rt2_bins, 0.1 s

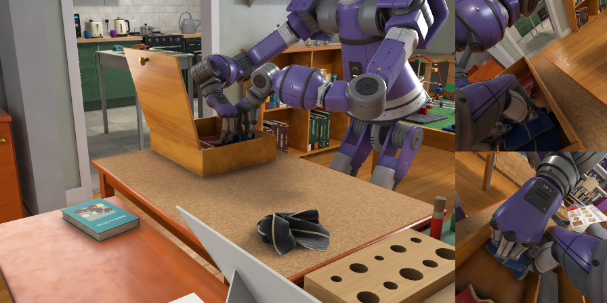R 479 -116 858, 0 0 -100, 0 100 0, 0, tips 15 37 125, 21 52 126, 4 52 126, -12 47 122. L 405 -115 858, 0 0 -100, 0 100 0, 0, tips 14 -36 125, 20 -51 126, 3 -50 126, -12 -47 122. Base. Camera 1254 1000 1239, -54 -78 -30, -82 57 -1

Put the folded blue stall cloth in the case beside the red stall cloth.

0 128 125 125 128 128 128 255 128 128 128 128 128 128 128 128 128 128 128 128 128 125 125 128 128 128 255 128 128 128 128 128 128 128 128 128 128 128 128 128 128 128
